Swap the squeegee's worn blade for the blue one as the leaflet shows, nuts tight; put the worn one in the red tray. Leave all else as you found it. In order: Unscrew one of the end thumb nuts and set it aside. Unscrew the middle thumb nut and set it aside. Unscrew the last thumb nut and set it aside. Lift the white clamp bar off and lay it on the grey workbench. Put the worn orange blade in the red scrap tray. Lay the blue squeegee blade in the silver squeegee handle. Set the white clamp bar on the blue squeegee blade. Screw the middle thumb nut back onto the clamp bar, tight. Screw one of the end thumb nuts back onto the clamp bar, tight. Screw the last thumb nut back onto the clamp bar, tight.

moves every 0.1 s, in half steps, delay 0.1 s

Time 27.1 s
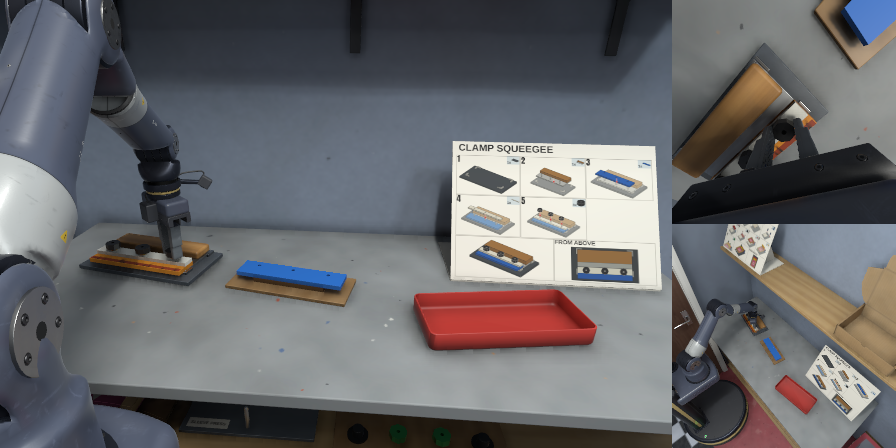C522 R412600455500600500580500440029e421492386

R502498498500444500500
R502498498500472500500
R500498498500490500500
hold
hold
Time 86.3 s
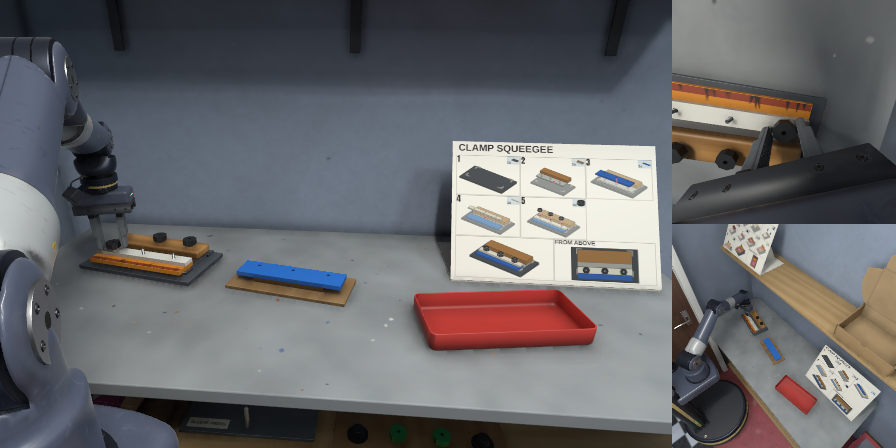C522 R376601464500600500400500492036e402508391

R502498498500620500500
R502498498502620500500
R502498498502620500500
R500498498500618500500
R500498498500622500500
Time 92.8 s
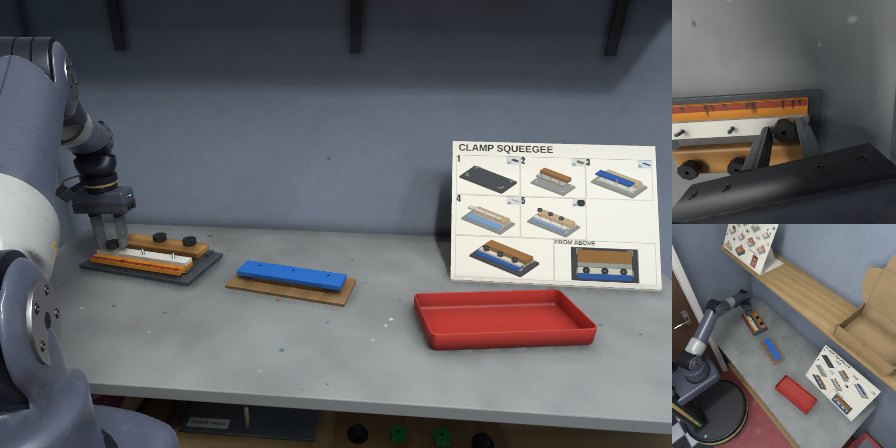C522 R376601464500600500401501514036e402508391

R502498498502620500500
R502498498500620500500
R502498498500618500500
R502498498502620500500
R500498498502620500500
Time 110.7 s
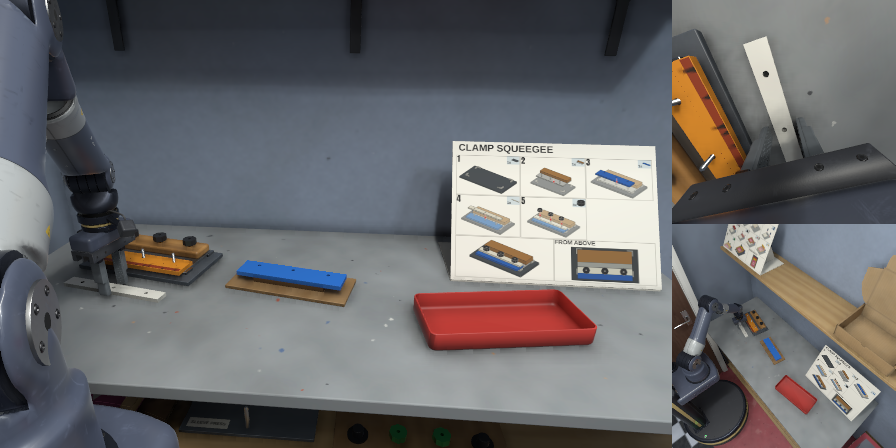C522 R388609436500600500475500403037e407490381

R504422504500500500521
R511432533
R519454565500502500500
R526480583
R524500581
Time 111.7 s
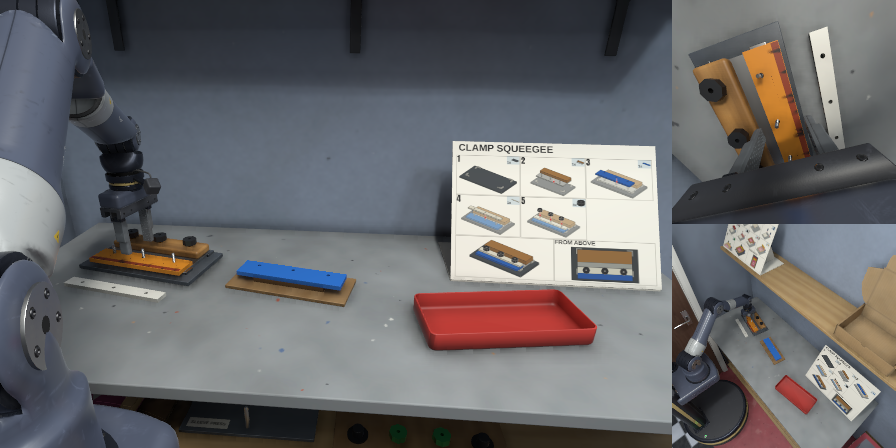C522 R393597457500600500474500403058e412495386

hold
R500514498
R500530498
R500536498
R502534498
R502524496
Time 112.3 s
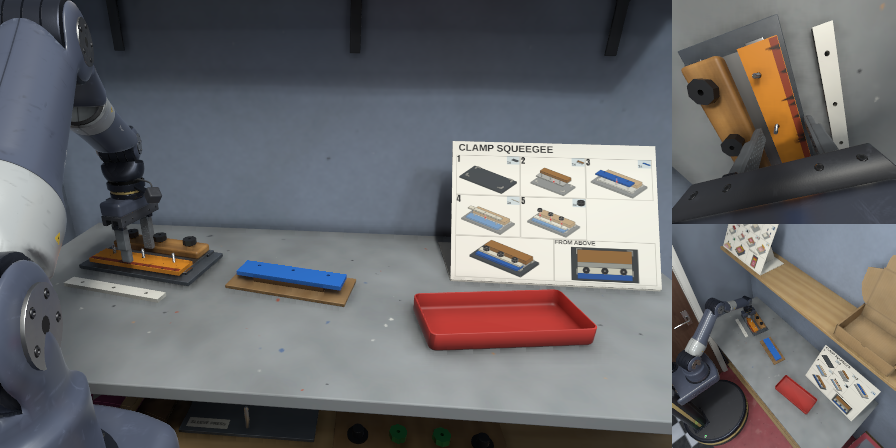C522 R393602457500600500474500403058e411498388

R502514498502500502488
hold
R502502498
hold
hold
R502500498500500500495
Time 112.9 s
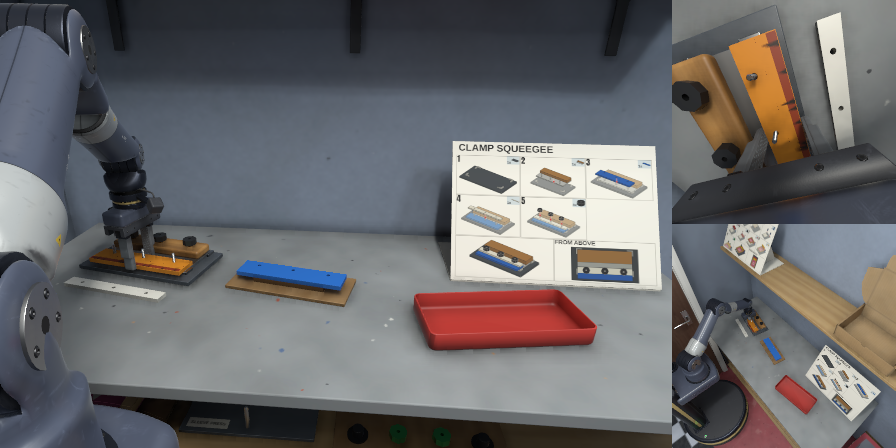C522 R393606457499600500474500403050e411499389

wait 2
R502488498
R502474498
R500466498
R500464496498500498500
R502462498
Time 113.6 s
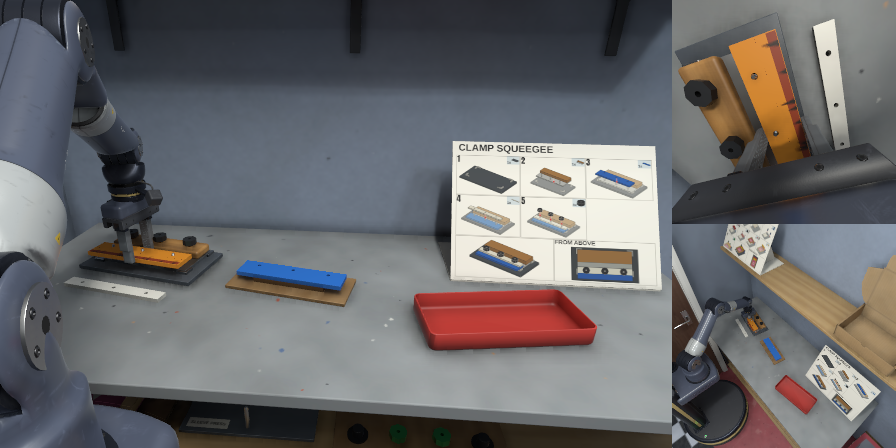C522 R393602457500600500474500403050e411497388

R508458496500498500500
R537466490
R571476479500496500500
R593490474500494500500
R603494473502494500500
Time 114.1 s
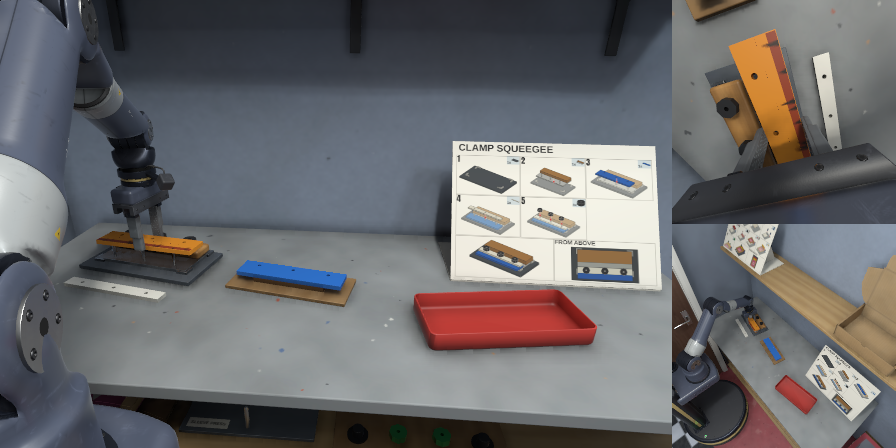C522 R403594454500600500476500403050e416491384

R605498471502496500500
R606498469500496500500
R605498471500494500500
R607498471500494498500
R605498471500494498500
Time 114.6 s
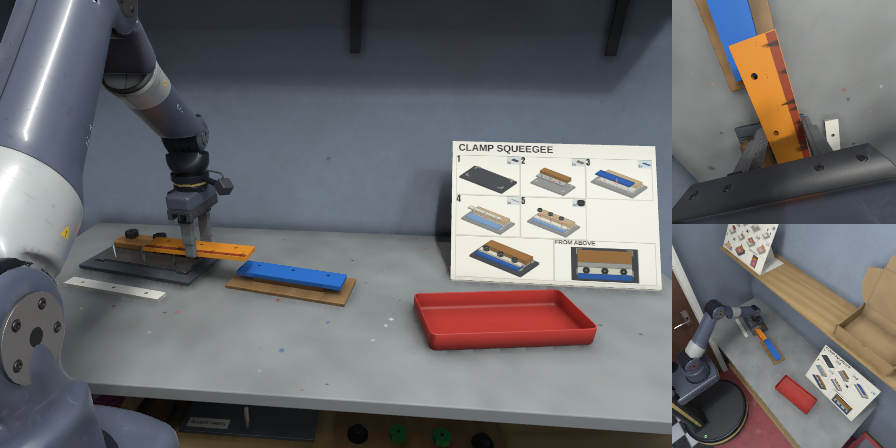C522 R432594447500600501481501402050e430484380

R603498471502494500500
R605498471502494500500
R606498469
R605500471500496498500
R603498471500494498500
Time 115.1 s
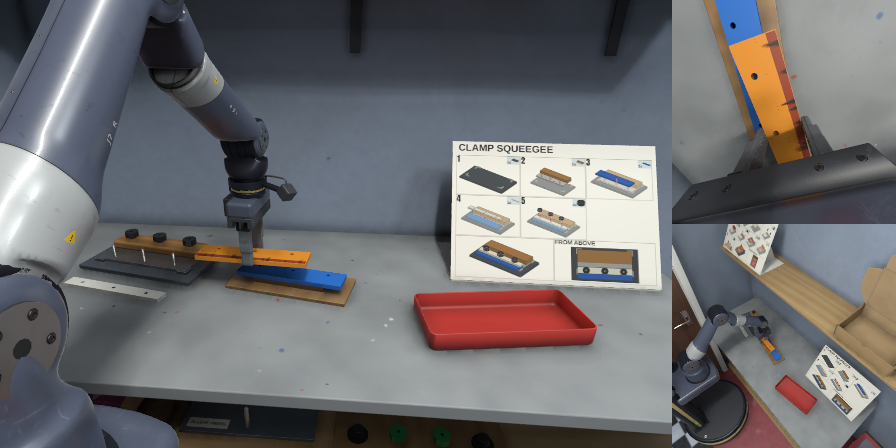C522 R460594440500600502486502401050e444481376

R603498471500494500500
R603498471502494500500
R603500473502494498500
R603498473500494498500
R603498471500494500500
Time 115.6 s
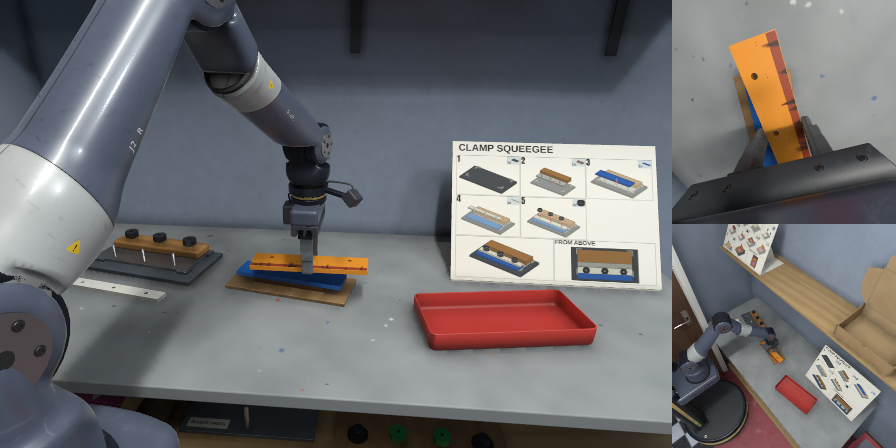C522 R488594433500600503492503400050e458482372

R603498471
R603500471502496498500
R603498473502494498500
R603498471500494500500
R603498473500494500500
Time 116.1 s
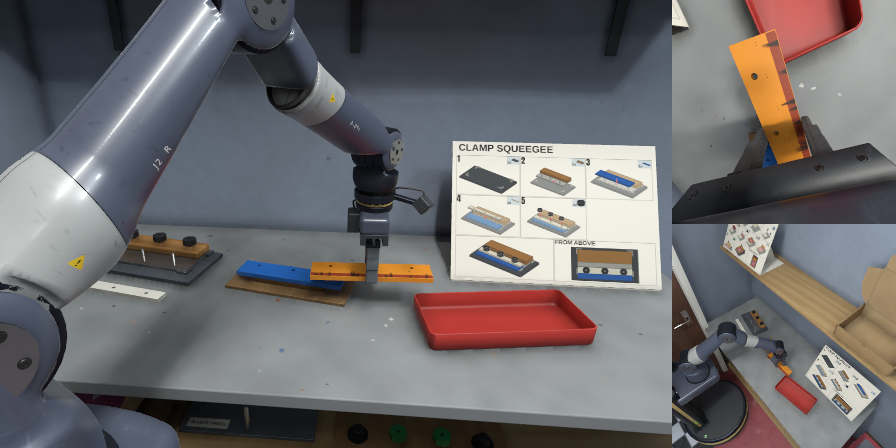C522 R517594426500600504497504400050e473487369

R603500473502494498500
R603500471502494498500
R601498471
R603498471500496498500
R603498471500494498500
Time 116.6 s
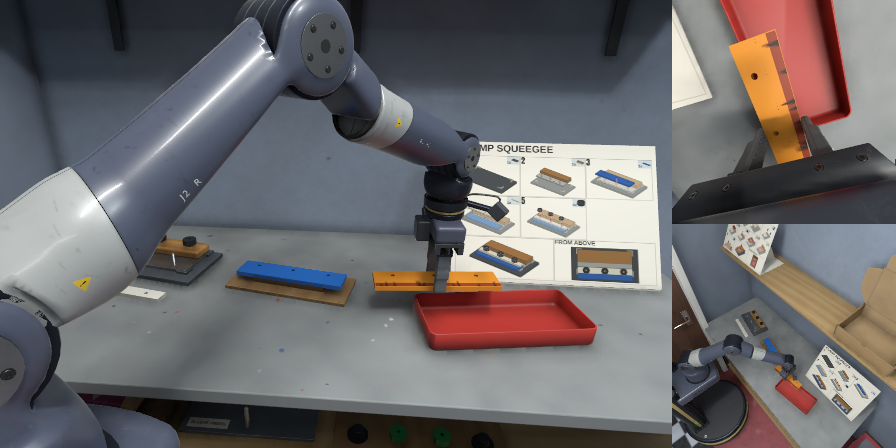C522 R545595419500600504502504400050e487497365

R601500473502494500500
R597500474502494500500
R587500476
R561506483500498498500
R533514489
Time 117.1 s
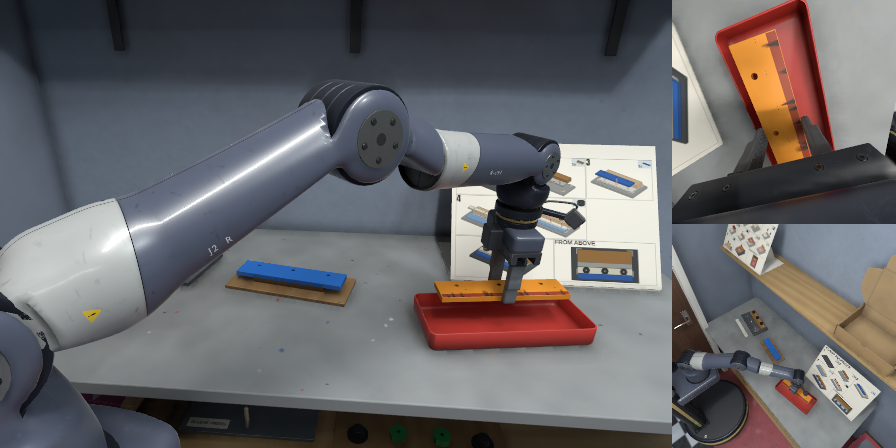C522 R571595412499600505507505400050e502518362

R510510496
hold
R498496500
hold
R498500500500498500500
R498516498500496500500
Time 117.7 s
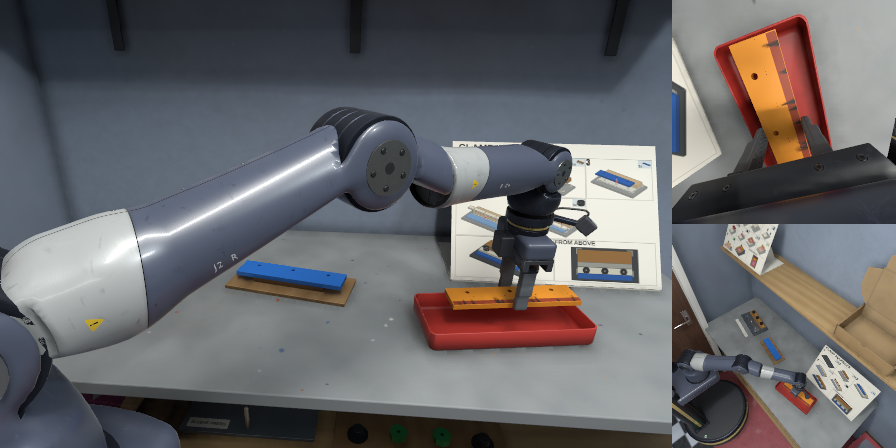C522 R574597411500600505508505400050e504525362

R496534498498494500500
R496544498
R498542500
R498530498
R498518498
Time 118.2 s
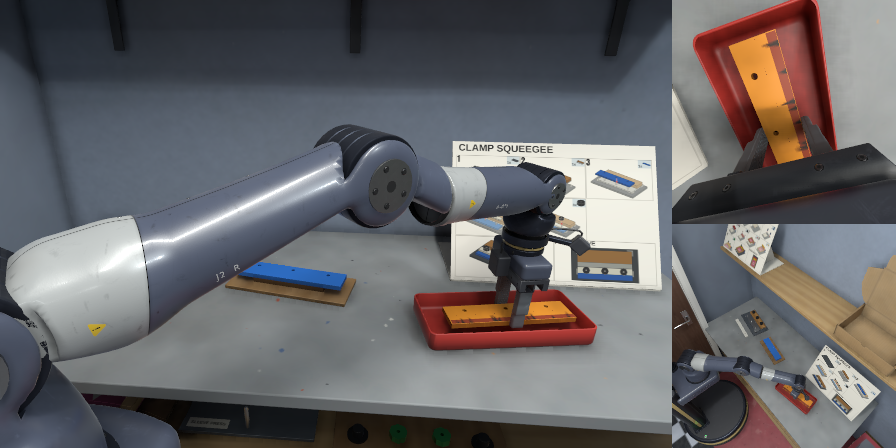C522 R573607411499600504511504401050e505529363

R498508498
R498506498500500500510
R498502500500500500509
hold
hold
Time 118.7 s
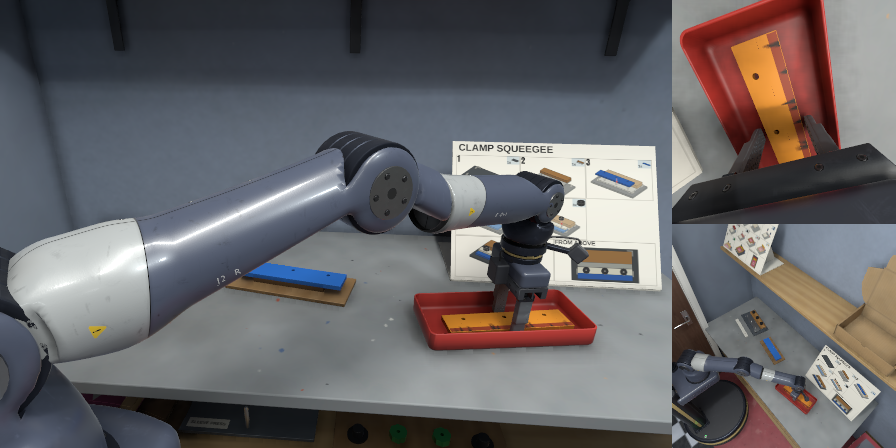C522 R573610411499600504511504401059e505531363

R498498498
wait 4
R496498500
hold
R496498500
hold
hold
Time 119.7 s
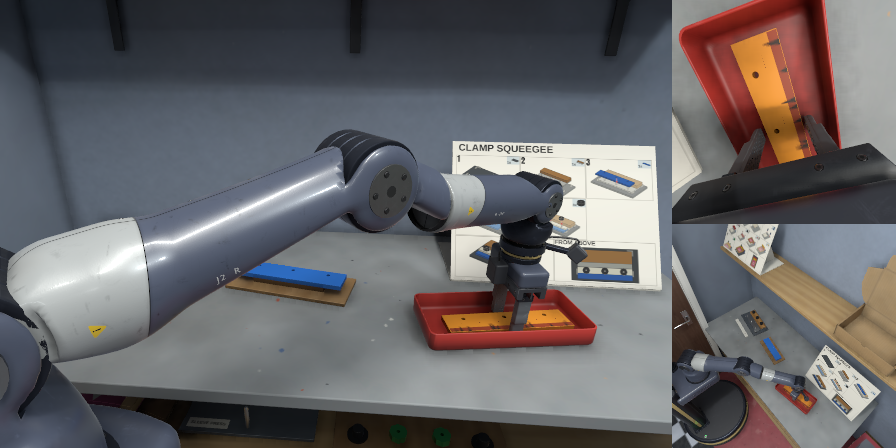C522 R573610411499600504510504401059e505531363

R498478498
R498456498
R498432498
R490426502500502500513
R459440514500504500500
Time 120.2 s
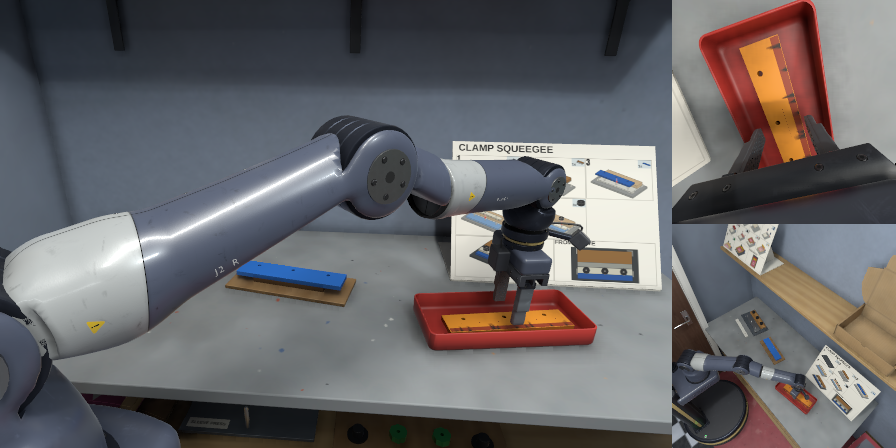C522 R573602411499600504511504401059e505526362

R425462525500508500500
R404482532498510500500
R396492533498510500500
R394498535498510500500
R396496535500510500500
